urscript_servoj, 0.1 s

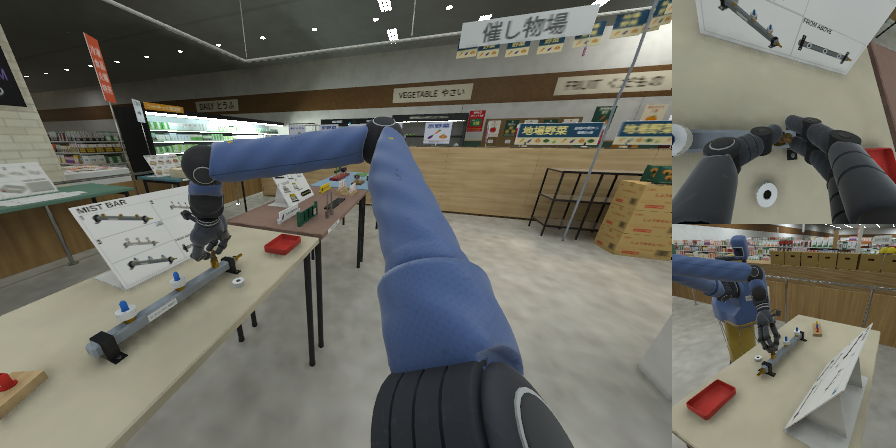R joints 135 52 -126 114 -71 -11 -138, 830 -406 111, 56 -18 -81, 16 -93 32, 5, tips 0 -13 177, 15 11 179, -15 18 178. Torso joints 459. Camera 107 -84 465, 52 -78 -36, -83 -56 0
servoj([2.3532, 0.9016, -2.1981, 1.9922, -1.2379, -0.1929, -2.4091])
rq_move(246)
set_thumb([0.000, -0.013, 0.177])
set_index([0.015, 0.011, 0.179])
set_middle([-0.015, 0.018, 0.178])
set_torso([0.459])

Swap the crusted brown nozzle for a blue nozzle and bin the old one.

servoj([2.3650, 0.8986, -2.1900, 1.9861, -1.2508, -0.1779, -2.4132])
rq_move(255)
set_thumb([0.000, -0.008, 0.175])
set_index([0.015, 0.008, 0.177])
set_middle([-0.015, 0.014, 0.177])
